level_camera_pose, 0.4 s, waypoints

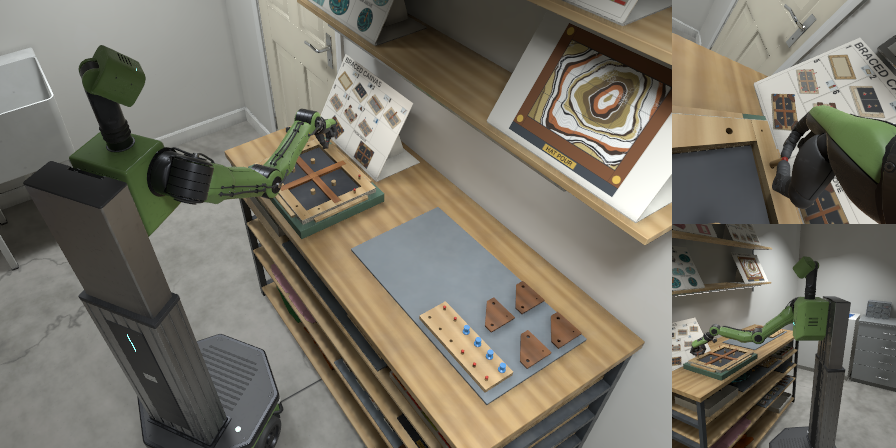R -93 1224 1675, 24 97 3, 25 -10 96, 0, tips 18 36 106, 20 54 107, 7 45 63, -10 43 56. Base. Camera 1294, -4 70 72, 100 6 0
R477806669524597503525490596000t500500500i500500500m500500500r500500500 B500500500

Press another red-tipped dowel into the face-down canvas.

R477806669524597503526491596000t503511495i501490494r500499500
